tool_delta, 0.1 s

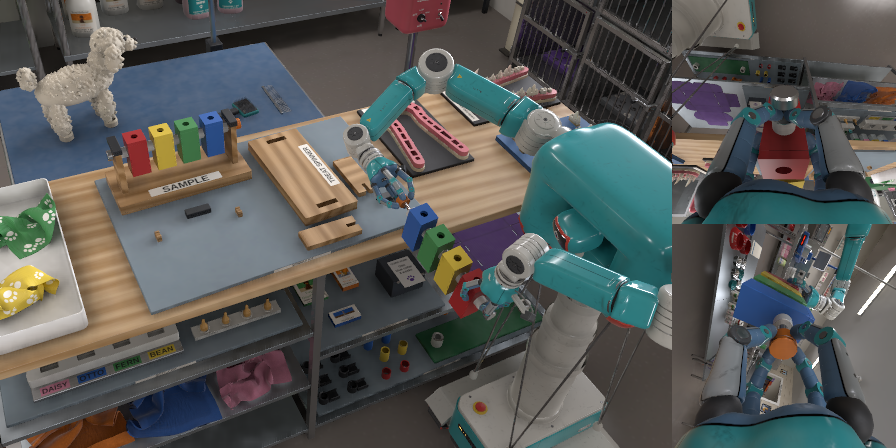R 222 1077 1232, 50 16 -85, -24 -92 -32, 24, tips 0 -20 124, 19 0 124, 0 18 123, -19 0 124. L 387 1124 955, -14 96 24, -25 20 -95, 36, tips 0 9 121, 10 0 123, 0 -40 122, -39 0 122. Base. Camera 1256, 4 69 73, 100 -6 0

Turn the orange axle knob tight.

R500500500500500500565t500462504i561500496m500543504r443500498 L500499498501499500485t502478485i463508466m508543477r543504476 B500500500
